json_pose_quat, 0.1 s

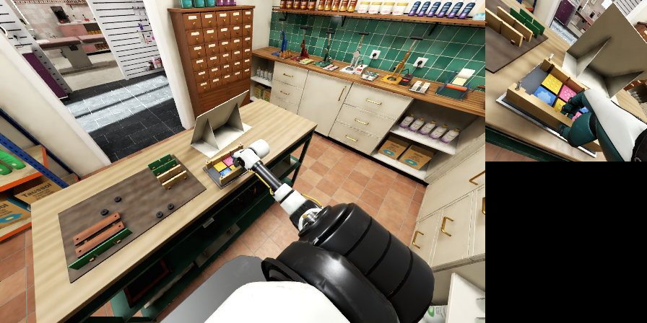R 499 -412 55, 2 0 -100, 100 -3 2, 11, tips 15 34 123, 24 60 125, 5 60 125, -10 43 56, -22 42 51. Base. Head -40 46. Camera 54 -57 693, 53 -45 -72, -64 -77 0
{"arm": {"position": [0.499, -0.412, 0.055], "rotation": [0.005, 0.717, 0.697, 0.009], "gripper": 0.011, "thumb": [0.015, 0.034, 0.123], "index": [0.024, 0.060, 0.125], "middle": [0.005, 0.060, 0.125], "ring": [-0.010, 0.043, 0.056], "little": [-0.022, 0.042, 0.051]}, "base": [0.000, 0.000, 0.000], "head": [-0.698, 0.799]}

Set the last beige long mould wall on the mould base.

{"arm": {"position": [0.498, -0.413, 0.053], "rotation": [0.005, 0.717, 0.697, 0.005], "gripper": 0.000, "thumb": [0.017, 0.052, 0.117], "index": [0.023, 0.052, 0.122], "middle": [0.005, 0.050, 0.120], "little": [-0.021, 0.041, 0.052]}}
